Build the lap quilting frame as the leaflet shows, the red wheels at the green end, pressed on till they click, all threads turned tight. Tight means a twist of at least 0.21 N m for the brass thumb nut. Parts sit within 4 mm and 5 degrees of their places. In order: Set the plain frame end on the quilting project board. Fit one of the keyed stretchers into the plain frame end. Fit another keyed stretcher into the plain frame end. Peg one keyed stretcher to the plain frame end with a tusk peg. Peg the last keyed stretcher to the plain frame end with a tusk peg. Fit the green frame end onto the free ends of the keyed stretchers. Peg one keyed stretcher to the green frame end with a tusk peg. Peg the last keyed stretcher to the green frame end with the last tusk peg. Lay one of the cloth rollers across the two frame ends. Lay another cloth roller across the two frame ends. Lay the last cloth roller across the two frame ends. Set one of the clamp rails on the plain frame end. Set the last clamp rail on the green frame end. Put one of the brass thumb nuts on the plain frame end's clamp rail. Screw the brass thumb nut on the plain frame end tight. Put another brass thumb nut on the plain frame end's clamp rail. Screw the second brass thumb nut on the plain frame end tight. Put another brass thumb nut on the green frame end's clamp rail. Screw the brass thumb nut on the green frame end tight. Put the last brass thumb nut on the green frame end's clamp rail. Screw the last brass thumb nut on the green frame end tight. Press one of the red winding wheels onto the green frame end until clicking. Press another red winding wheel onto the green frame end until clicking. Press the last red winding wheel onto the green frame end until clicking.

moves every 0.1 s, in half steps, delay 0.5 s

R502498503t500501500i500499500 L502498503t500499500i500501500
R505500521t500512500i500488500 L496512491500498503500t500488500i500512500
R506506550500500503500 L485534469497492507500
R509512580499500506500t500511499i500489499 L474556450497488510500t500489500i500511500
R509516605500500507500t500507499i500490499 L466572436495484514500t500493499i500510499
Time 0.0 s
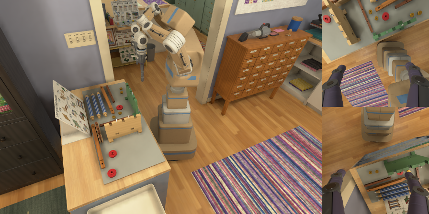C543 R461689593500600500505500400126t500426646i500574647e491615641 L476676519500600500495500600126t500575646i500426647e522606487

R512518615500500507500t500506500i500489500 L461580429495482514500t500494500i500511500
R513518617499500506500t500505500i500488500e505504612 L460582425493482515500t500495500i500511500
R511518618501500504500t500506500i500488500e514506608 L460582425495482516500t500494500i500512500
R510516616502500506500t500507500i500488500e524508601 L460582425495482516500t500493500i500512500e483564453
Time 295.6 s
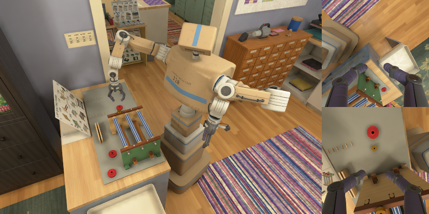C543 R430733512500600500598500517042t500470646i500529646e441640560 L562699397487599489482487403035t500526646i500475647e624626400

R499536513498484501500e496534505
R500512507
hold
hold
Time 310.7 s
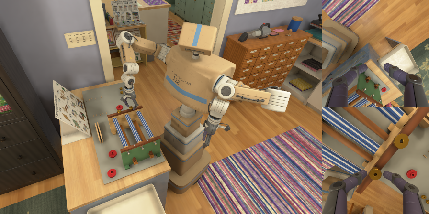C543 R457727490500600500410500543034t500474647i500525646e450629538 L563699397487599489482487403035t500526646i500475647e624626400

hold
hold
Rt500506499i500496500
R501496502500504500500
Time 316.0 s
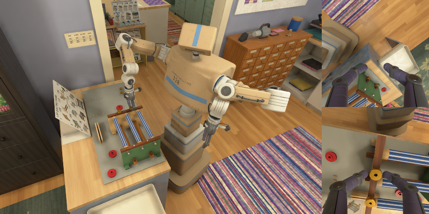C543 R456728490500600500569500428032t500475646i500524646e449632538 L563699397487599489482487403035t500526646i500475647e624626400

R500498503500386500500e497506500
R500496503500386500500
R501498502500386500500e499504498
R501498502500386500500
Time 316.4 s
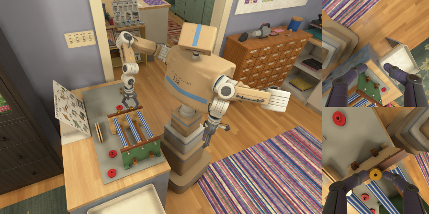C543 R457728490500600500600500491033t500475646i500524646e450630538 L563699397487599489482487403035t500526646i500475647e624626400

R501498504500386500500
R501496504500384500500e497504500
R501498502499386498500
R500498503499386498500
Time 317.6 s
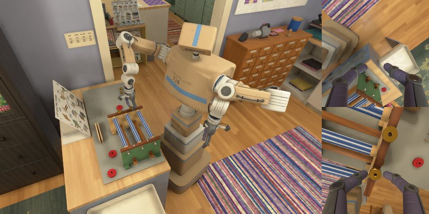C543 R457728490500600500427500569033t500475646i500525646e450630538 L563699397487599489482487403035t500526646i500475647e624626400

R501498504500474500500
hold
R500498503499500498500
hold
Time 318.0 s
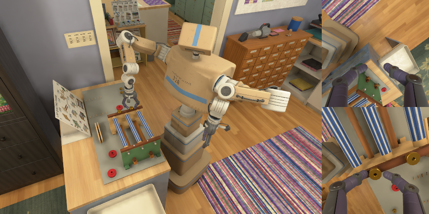C543 R457728490500600500401500483033t500475646i500525646e452627537 L563699397487599489482487403035t500526646i500475647e624626400

R500498503500500500500
Rt500504500i500496500
hold
R502498503500502500500t500504500
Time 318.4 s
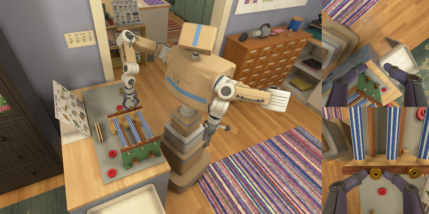C543 R457728490500600500407500463033t500475646i500525646e452627537 L563699397487599489482487403035t500526646i500475647e624626400

R502498503500506500500t500504500i500496500
R501498502500514500500t500504500
R500498503500550500500t500499500i500499500
R500498503500590500500t500503498i500494498
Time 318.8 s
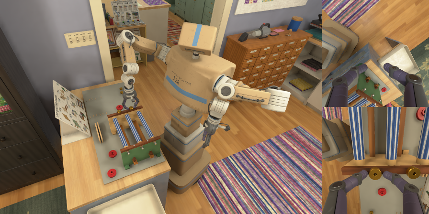C543 R456728490500600500407500463030t500477646i500523646e452627537 L563699397487599489482487403035t500526646i500475647e624626400

R500498503498608501500t500507497i500489496
R500498503498614501500t500510496i500486495
R501498504500614500500
R501498504500616500500t500510497
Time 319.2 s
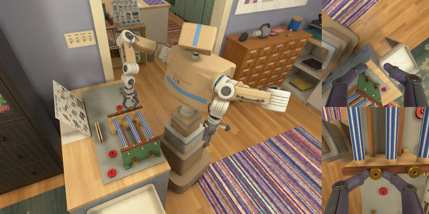C543 R457728490500600501404500472025t500480646i500521647e451628537 L563699397487599489482487403035t500526646i500475647e624626400

R500498503500616500500
R500498503500614500500e496512498
R500498503500614500500
R501496504500614500500
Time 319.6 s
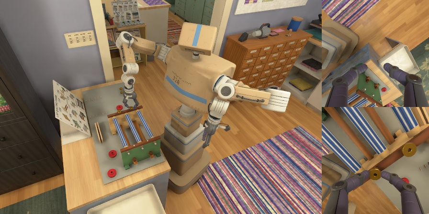C543 R457728490500600500407500537023t500480645i500519646e449631538 L563699397487599489482487403035t500526646i500475647e624626400

R501498504500614500500
R500498503500612500500
R500498503500612500500
R501498504500614500500e504496495
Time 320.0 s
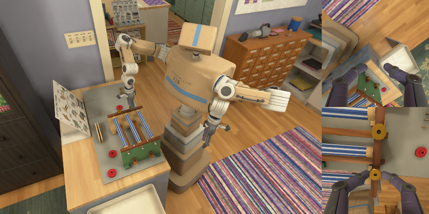C543 R457728490500600500475500597022t500480645i500519646e447635539 L563699397487599489482487403035t500526646i500475647e624626400

R501498504500614500500
R501498504500612500500
R501498504502614499500e502498496
R501498504502616499500
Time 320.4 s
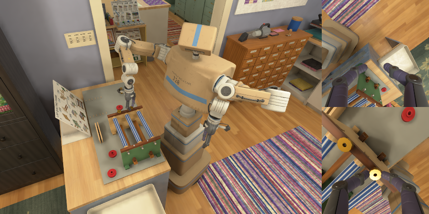C543 R457728490500600500544500590022t500480645i500519646e446637539 L563699397487599489482487403035t500526646i500475647e624626400

R501498504500614500500e500502497
R502498503500612500500e502496499
R501498504500614500500
R501498504500614500500e500504497
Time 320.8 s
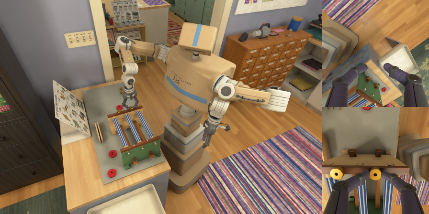C543 R457728490500600500598500519022t500480645i500519646e446638539 L563699397487599489482487403035t500526646i500475647e624626400

R501498504500612500500e502498496
R502498503500614500500e502496496
R502498503500612500500
R501498502500614500500e500502497
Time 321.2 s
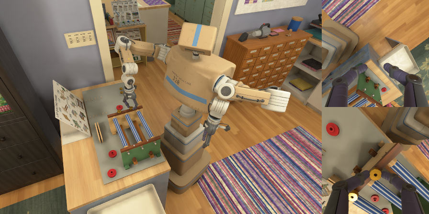C543 R456728490500600500580500440022t500481645i500519646e446638539 L563699397487599489482487403035t500526646i500475647e624626400

R500498503500614500500e503496498
R502496503500606500500
R501496502500570500500
R500498503
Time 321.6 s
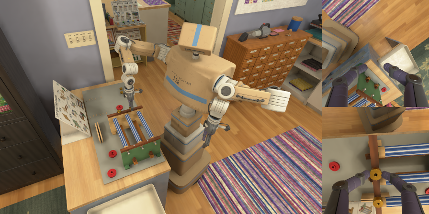C543 R457728490500600500511500401022t500481645i500520646e446638539 L563699397487599489482487403035t500526646i500475647e624626400

R500498503498504501500
hold
hold
R500498503500498500500t500506498i500490497
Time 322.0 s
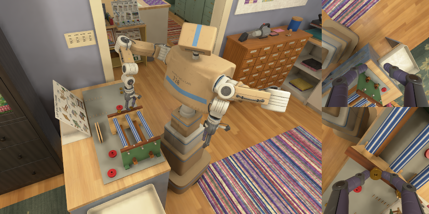C543 R457728490500600501444501417022t500481645i500520646e446638539 L563699397487599489482487403035t500526646i500475647e624626400

R501498502500488500500t500502499i500497499
R501498502500450500500t500499500i500501500
R500498503500412500500t500497500i500503500e506486495
R501498504500392500500t500497500i500504500
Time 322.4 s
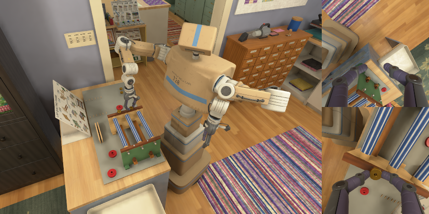C543 R457728490500600500435500424022t500481645i500520646e446638539 L563699397487599489482487403035t500526646i500475647e624626400

R502496503499386498500
R502498503499386498500t500498500i500501500e508486497
R500498503500386500500t500498500i500501500
R500496503500386500500
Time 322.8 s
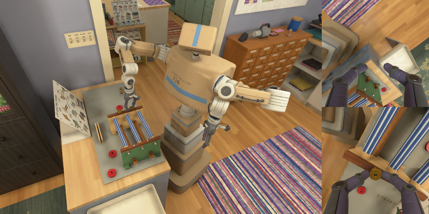C543 R457728490500600500447500415024t500480646i500520646e446638539 L563699397487599489482487403035t500526646i500475647e624626400

R501496502500386500500
R500498503500388500500e510484493
R501498502500386500500i500501501
R501498502500386500500
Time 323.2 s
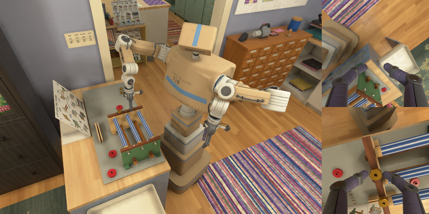C543 R457728490500600500524500403031t500477646i500524646e447635539 L563699397487599489482487403035t500526646i500475647e624626400

R502498503500386500500e502500499
R501498504499386498500
R501498504499388498500e497504502
R500498503498386501500
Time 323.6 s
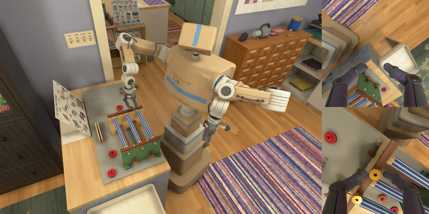C543 R456728490500600500592500461033t500475646i500524646e450630538 L563699397487599489482487403035t500526646i500475647e624626400

R500498503498384501500
R500498503500388500500e499504498
R501496502500386500500
R501498502500386500500e499504498
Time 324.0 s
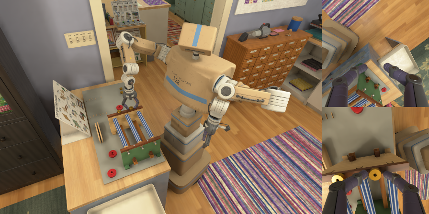C543 R457728490500600501595499532034t500475646i500525647e450630538 L563699397487599489482487403035t500526646i500475647e624626400

R501498504500384500500
R501498504500386500500
R500496503500386500500e498506497
R501498502499386498500
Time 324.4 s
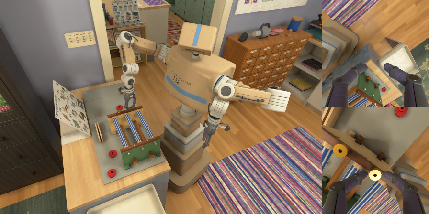C543 R457728490500600500541500591034t500475646i500525647e450630538 L563699397487599489482487403035t500526646i500475647e624626400

R500498503499388498500
R501498504498386501500e499504498
R501498502498388501500
R500498503500386500500
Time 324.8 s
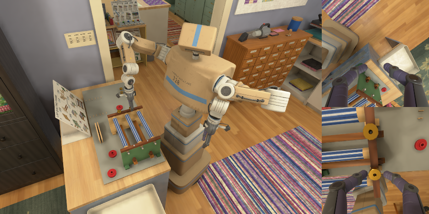C543 R457728490500600501460499592034t500475646i500525647e451629537 L563699397487599489482487403035t500526646i500475647e624626400

R500498503500392500500
R502496503500432500500
R501498504500476500500
hold
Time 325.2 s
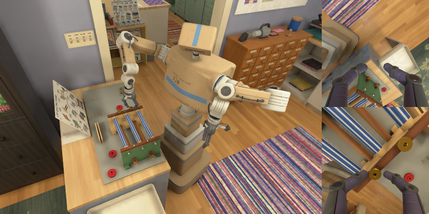C543 R456728490500600500406500533034t500475646i500525647e450630538 L563699397487599489482487403035t500526646i500475647e624626400

hold
Rt500504501i500494500
R501498502500502500500
R501498502500504500500t500504500
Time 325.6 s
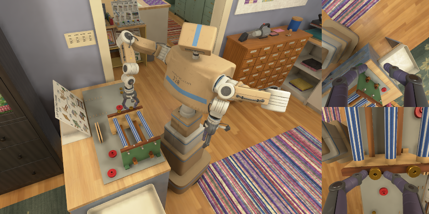C543 R457728490500600500406500465034t500475646i500525647e451628537 L563699397487599489482487403035t500526646i500475647e624626400

R502498503500514500500t500506500i500494500
R501498504500552500500t500502499i500498499
R500498503500590500500t500505498i500492497
R500498503500610500500t500508497i500486495
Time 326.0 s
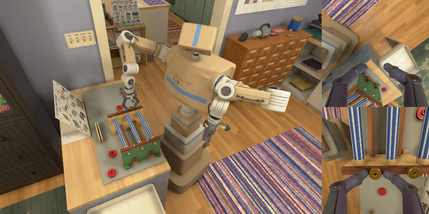C543 R456728490500600500407500463030t500477646i500523647e451628537 L563699397487599489482487403035t500526646i500475647e624626400

R500498503500614500500t500511496i500484494
R501498502500614500500e492512503
R501496502498616501500
R500496503498616501500
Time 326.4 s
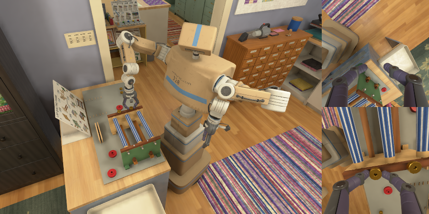C543 R457728490500600500401500487025t500479646i500520647e451629537 L563699397487599489482487403035t500526646i500475647e624626400

R500498503500612500500
R500498503500612500500
R500496503500612500500
R500496503500616500500e498510497
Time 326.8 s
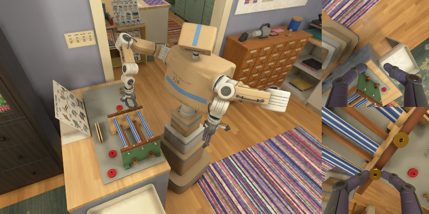C543 R457728490500600500423500564022t500480646i500519646e449632538 L563699397487599489482487403035t500526646i500475647e624626400

R500498503500614500500
R500498503501612502500e501502494
R501498504500616500500e502498496
R501496504500616500500
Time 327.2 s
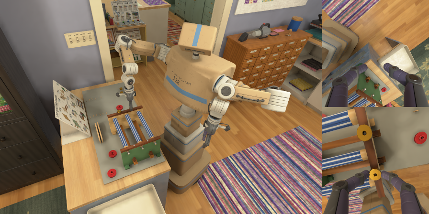C543 R457728490500600500504500600022t500480646i500519646e446637539 L563699397487599489482487403035t500526646i500475647e624626400

R501496504500614500500e499506498
R500498503500612500500e504498495
R501498504500614500500
R501496504500616500500e500502497
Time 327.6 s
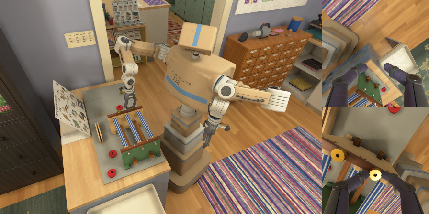C543 R457728490500600500576500564022t500480646i500519646e446637539 L563699397487599489482487403035t500526646i500475647e624626400

R501498504500612500500e502496496
R501498504500612500500
R501496504500612500500e499504498
R501498504500612500500e503496498
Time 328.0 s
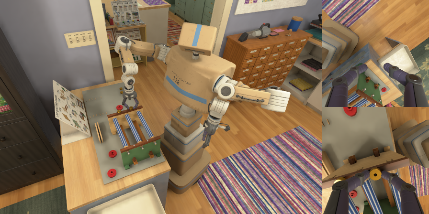C543 R457728490500600500599500487022t500480646i500519646e446638539 L563699397487599489482487403035t500526646i500475647e624626400

R501498504500614500500
R501496504500614500500e500502497
R501496504500616500500e502498496
R501498504500614500500e502498496
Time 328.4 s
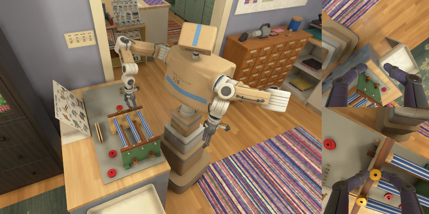C543 R457728490500600500566500425022t500480646i500519646e446638539 L563699397487599489482487403035t500526646i500475647e624626400

R502498503500604500500
R502496503500566500500
R501496504500528500500
hold
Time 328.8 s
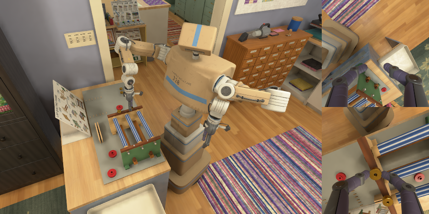C543 R456728490500600500490500401022t500481646i500519646e446638539 L563699397487599489482487403035t500526646i500475647e624626400

hold
R501496502498496501500t500507498i500488496
R501496502500486500500t500502499i500496499
R500496503499450498500t500499500i500501500
